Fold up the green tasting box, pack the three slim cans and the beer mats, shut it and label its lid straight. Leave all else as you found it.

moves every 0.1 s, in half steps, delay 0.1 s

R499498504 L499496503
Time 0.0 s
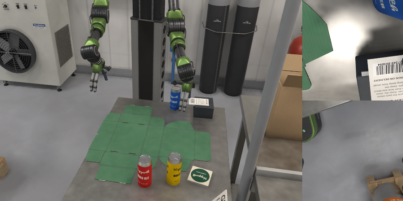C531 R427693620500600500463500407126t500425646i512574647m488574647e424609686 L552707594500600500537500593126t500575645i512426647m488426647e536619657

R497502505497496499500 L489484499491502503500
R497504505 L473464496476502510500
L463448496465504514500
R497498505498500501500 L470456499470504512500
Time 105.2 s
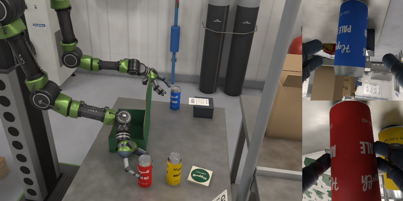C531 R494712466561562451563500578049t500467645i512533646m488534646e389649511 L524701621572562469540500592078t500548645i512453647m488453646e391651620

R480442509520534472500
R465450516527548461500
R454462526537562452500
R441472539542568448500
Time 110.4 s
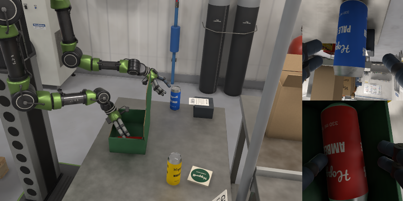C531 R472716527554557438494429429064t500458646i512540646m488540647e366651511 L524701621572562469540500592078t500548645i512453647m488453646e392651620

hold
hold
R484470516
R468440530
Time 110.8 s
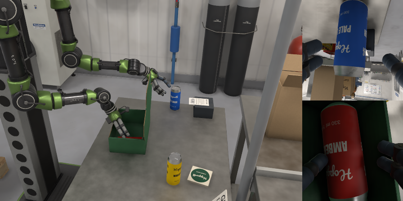C531 R472716527553557438494429430064t500458646i512540646m488540647e367651511 L524701621572562469540500592078t500548645i512453647m488453646e392651620

R457410529
R453402511499500503500
R441404486497500505500
R420418463496500508500
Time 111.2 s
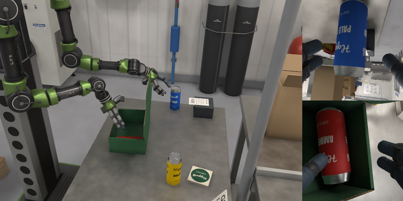C531 R464699530553558438495429430064t500459646i512540646m488540647e360651507 L524701621572562469540500592078t500548645i512453647m488453646e391651620

R398452441495498510500
R383488427492498513500
R375528423488498515500
R377556427487498517500
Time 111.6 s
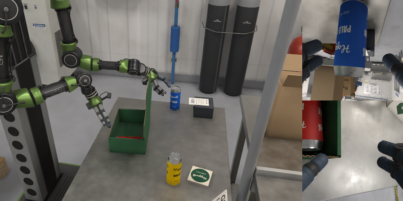C531 R448694520550559437500427432064t500459646i512540646m488540647e349649499 L524701621572562469540500592078t500548645i512453647m488453646e392651620

R379572433489496518500
R386572437491496518500
R415552454494496513500
R454528475
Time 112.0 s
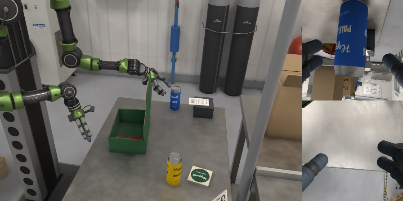C531 R425707508545560434511423437064t500459646i512540646m488540647e331641488 L524701621572562469540500592078t500548645i512453647m488453646e392651620

R483510493499500503500
hold
hold
hold
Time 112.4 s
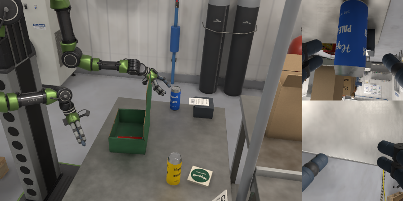C531 R423708507544560434512423438064t500459646i512540646m488540647e330640487 L524701621572562469540500592078t500548645i512453647m488453646e392651620

hold
L522520489
L544540479
L558552472
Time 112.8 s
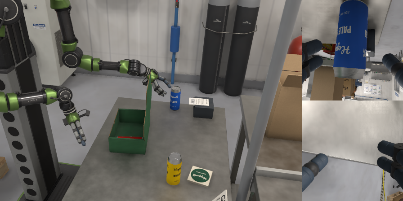C531 R423708507544560434512423438064t500459646i512540646m488540647e330640487 L527704619572562469539500592078t500548645i512453647m488453646e396651620

L557548475
L542536480
L527524487
hold
